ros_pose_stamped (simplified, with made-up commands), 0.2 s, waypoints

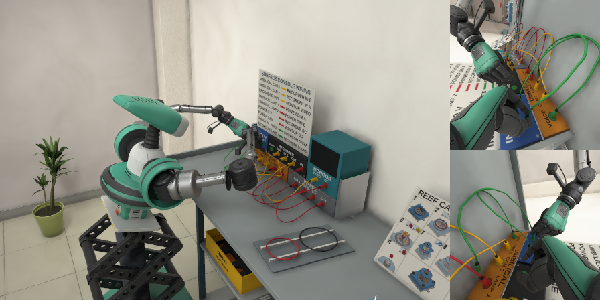R 647 -8 136, 70 -1 -71, 0 100 -1, 12, tips 15 27 124, 15 66 125, 6 44 74, -10 40 66, -21 39 59. L 659 128 125, 71 1 -70, -1 100 0, 0, tips 15 -37 124, 16 -55 125, 6 -44 73, -10 -40 65, -21 -39 59. Base. Camera -302 -1444 948, 42 80 -43, 89 -46 0
right_pose: {position: {x: 0.6474, y: -0.0083, z: 0.1359}, orientation: {x: -0.001, y: 0.925, z: -0.006, w: 0.381}}
right_gripper: {position: 0.0125}
right_thumb: {thumb_x: 0.0150, thumb_y: 0.0275, thumb_z: 0.1241}
right_index: {index_x: 0.0151, index_y: 0.0661, index_z: 0.1255}
right_middle: {middle_x: 0.0064, middle_y: 0.0438, middle_z: 0.0744}
right_ring: {ring_x: -0.0097, ring_y: 0.0403, ring_z: 0.0661}
right_little: {little_x: -0.0215, little_y: 0.0393, little_z: 0.0591}
left_pose: {position: {x: 0.6594, y: 0.1284, z: 0.1255}, orientation: {x: -0.004, y: 0.923, z: 0.002, w: 0.385}}
left_gripper: {position: 0.0000}
left_thumb: {thumb_x: 0.0151, thumb_y: -0.0367, thumb_z: 0.1239}
left_index: {index_x: 0.0163, index_y: -0.0547, index_z: 0.1250}
left_middle: {middle_x: 0.0064, middle_y: -0.0435, middle_z: 0.0732}
left_ring: {ring_x: -0.0097, ring_y: -0.0404, ring_z: 0.0651}
left_little: {little_x: -0.0212, little_y: -0.0393, little_z: 0.0589}
base: {forward: 0.0000, left: 0.0000, turn_left: 0.000}

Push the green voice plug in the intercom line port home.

right_pose: {position: {x: 0.6473, y: -0.0083, z: 0.1360}, orientation: {x: -0.001, y: 0.925, z: -0.006, w: 0.381}}
right_gripper: {position: 0.0128}
right_thumb: {thumb_x: 0.0155, thumb_y: 0.0277, thumb_z: 0.1245}
right_index: {index_x: 0.0153, index_y: 0.0660, index_z: 0.1255}
right_middle: {middle_x: 0.0064, middle_y: 0.0437, middle_z: 0.0745}
right_ring: {ring_x: -0.0098, ring_y: 0.0404, ring_z: 0.0663}
right_little: {little_x: -0.0213, little_y: 0.0393, little_z: 0.0591}
left_pose: {position: {x: 0.6596, y: 0.1284, z: 0.1256}, orientation: {x: -0.004, y: 0.923, z: 0.002, w: 0.385}}
left_thumb: {thumb_x: 0.0161, thumb_y: -0.0469, thumb_z: 0.1208}
left_index: {index_x: 0.0181, index_y: -0.0447, index_z: 0.1211}
left_middle: {middle_x: 0.0064, middle_y: -0.0435, middle_z: 0.0702}
left_ring: {ring_x: -0.0097, ring_y: -0.0404, ring_z: 0.0621}
left_little: {little_x: -0.0206, little_y: -0.0393, little_z: 0.0565}
